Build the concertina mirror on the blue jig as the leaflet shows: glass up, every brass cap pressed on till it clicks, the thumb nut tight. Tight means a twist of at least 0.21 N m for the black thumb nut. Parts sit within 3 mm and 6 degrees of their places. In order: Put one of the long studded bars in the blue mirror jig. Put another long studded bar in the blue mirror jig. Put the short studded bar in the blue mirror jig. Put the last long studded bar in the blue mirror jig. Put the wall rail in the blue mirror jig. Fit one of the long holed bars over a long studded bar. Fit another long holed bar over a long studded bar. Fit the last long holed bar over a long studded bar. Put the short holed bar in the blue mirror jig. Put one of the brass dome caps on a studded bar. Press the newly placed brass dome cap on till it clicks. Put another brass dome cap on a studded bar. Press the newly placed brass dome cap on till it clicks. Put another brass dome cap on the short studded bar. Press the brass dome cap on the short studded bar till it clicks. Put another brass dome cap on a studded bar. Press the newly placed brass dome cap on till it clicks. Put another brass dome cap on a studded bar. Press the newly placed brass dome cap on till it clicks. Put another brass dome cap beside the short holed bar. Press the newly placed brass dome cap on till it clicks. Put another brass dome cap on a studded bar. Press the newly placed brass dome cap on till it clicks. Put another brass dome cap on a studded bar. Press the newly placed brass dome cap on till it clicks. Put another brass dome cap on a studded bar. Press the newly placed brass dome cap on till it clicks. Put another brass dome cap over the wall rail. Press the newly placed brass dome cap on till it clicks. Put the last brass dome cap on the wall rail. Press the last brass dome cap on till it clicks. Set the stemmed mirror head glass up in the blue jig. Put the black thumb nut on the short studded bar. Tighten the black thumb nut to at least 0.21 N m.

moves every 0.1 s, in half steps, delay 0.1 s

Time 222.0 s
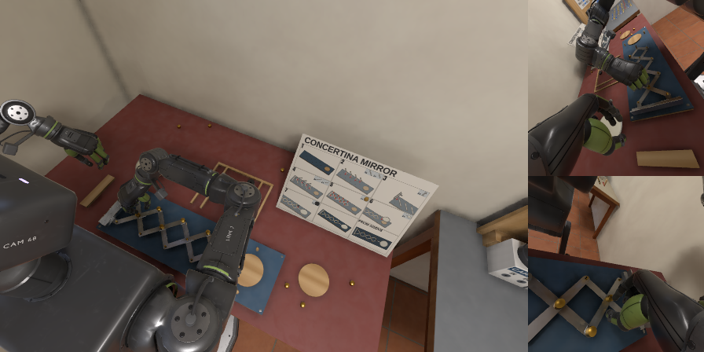C557 R407697342496600499413496451009t515529625i515563625m506544574r490540566l479539559e495647323 L372671368500600500400500508021t515471624i524435625m506434625r490460566l478461560e301620316

R504516499i500502500
hold
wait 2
R505502498i499503502
R507490498t500497500i499507502
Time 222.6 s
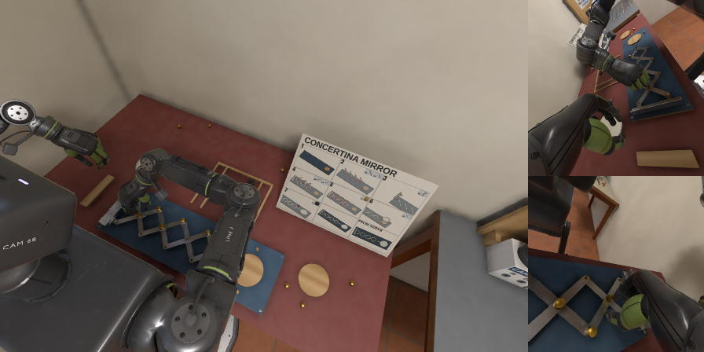C557 R407697342496600499413495451009t515529625i516563624m506544575r490540566l479539559e495648323 L372671368500600500400500508021t515471624i524435625m506434625r490460566l478461560e301620316

R510470495i499507502
R518456489i500504500
R544458475i500500499e546474495
R570468463i500498499e572478482
